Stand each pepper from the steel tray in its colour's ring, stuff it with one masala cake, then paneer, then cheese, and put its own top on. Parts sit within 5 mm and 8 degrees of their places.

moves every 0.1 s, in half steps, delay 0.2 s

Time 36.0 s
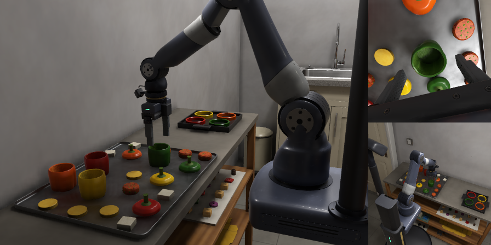C517 R478597521500600501544499590092e536484489

R501536502
R503518501
hold
hold
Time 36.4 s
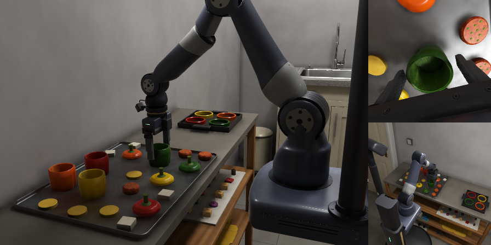C517 R478608520500600500545499590092e530488492

R500498500500502500475
hold
hold
hold
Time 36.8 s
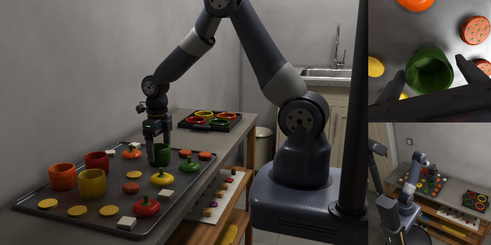C517 R478609520500600500545499589088e530488492

hold
hold
hold
R503498501500500500497
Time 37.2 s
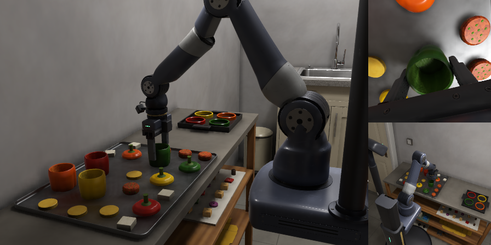C517 R478609520500600500545499589070e530488492

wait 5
R502480499
R504460502
R514440522
R527432544498502501500
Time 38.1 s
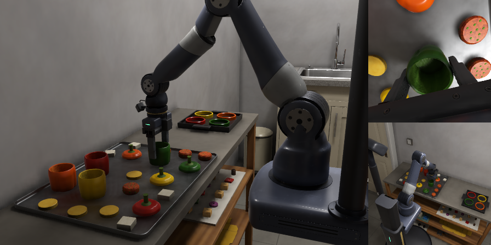C517 R478606520500600500545499589069e530488492

R540436567498504501500
R548450583500506500500
R553466590502506499500
R554472591500506500500
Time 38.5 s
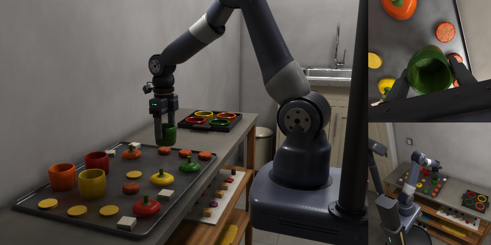C517 R485593532500600500547500588069e539483492

R556476595500508500500
R552480593500508500500
R554484596502508499500
R556486595502508499500
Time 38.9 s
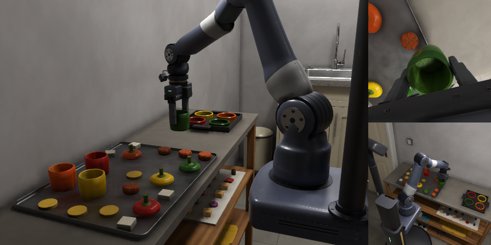C517 R496587552500600500552500585069e545482499

R556488595500508500500
R553488594500510500500
R554490596502510499500
R556492595502508499500
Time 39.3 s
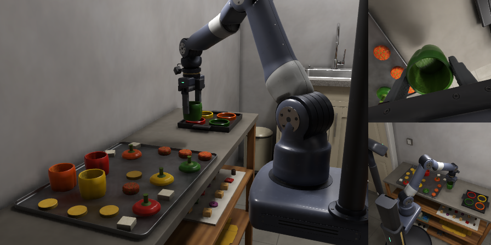C517 R508584573500600499557501582069e549485508

R555496593500508500500
R556498595501508502500
R553498594503506501500
R554500596502506499500
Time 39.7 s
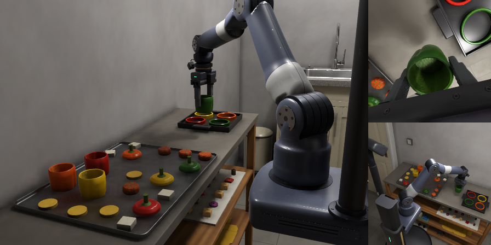C517 R521583594500600499563501578069e552492520

R553506590502506499500
R548512583500506500500
R537518562
R522520536
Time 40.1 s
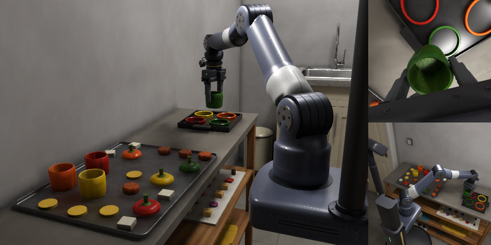C517 R532584614500600500566500575069e556503534

R509510513
hold
hold
hold
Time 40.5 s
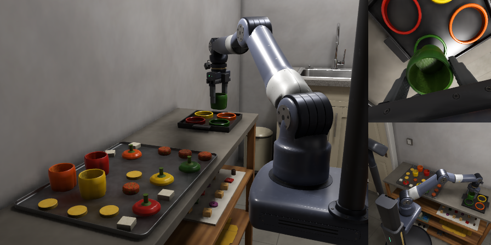C517 R537588622500600499567501574069e557512541

hold
hold
R499498496
hold
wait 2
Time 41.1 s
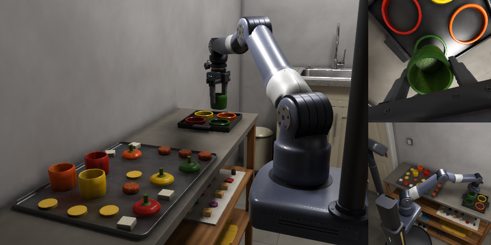C517 R536588621500600500567500574069e557512541

R501510497
R502528499
R504550499
R506562498
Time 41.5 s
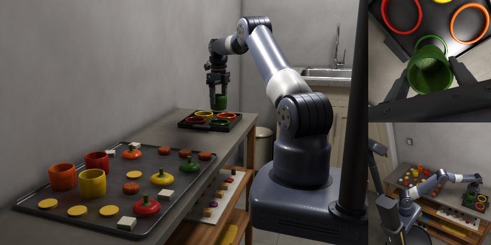C517 R536590621500600499567500574069e557512541

R504556499
R502544499
R501530497
R501522497502500499519
